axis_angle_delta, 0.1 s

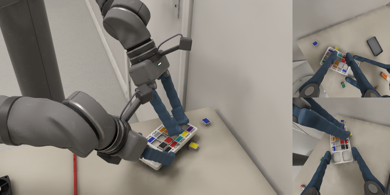R 602 -199 843, 9 65 -75, 99 -15 0, 75. L 627 -127 872, 55 -8 -83, 14 -97 19, 30. Camera 854 -605 1350, -43 67 -61, 85 53 -2

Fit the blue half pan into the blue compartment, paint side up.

right position: 0.0 0.0 0.0; rotation: 0.99 -0.16 0.04 0.1; gripper: 6.6
left position: 1.0 4.5 0.4; rotation: 0.13 0.28 0.95 21.0
